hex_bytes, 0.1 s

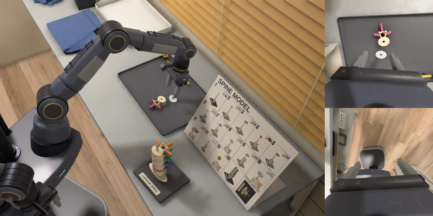R -342 938 389, 0 100 0, -53 0 -85, 110. L 35 1112 1052, -24 97 -10, -40 0 92, 65. Base. Camera 1981, 0 76 65, 100 1 0

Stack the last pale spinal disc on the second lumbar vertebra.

8008008008008008000007D582A86D7F47FD80C694800800800
